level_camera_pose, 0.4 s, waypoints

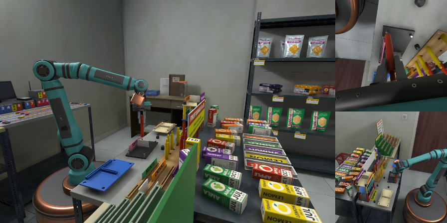R -153 326 1064, 7 90 -43, 99 0 16, 17. Base. Camera 458, 0 24 97, 100 -1 0
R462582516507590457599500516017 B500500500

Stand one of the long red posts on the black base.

R461583516507590457599500516000
